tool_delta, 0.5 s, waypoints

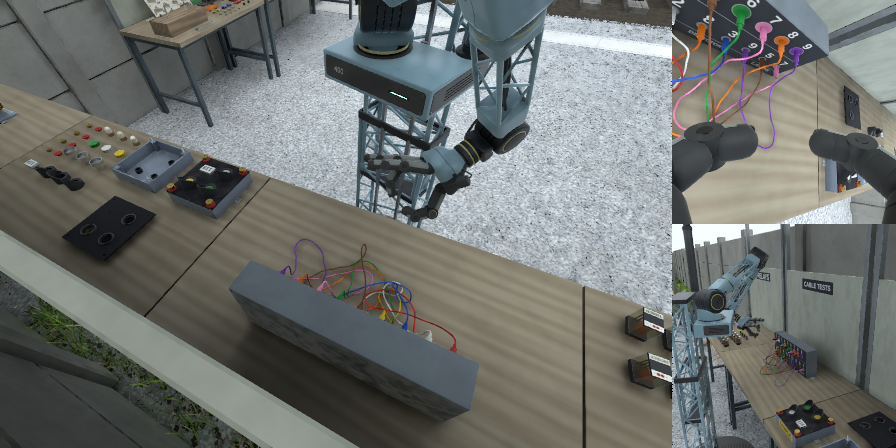R 130 545 494, -80 52 -30, -60 -74 32, 38, tips 0 -32 158, 30 125 157, 0 30 160, -30 125 157. Camera 855, -2 78 62, 100 3 0

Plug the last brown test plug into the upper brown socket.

R499501495499500499499t500500500i500500500m500500500r500500500
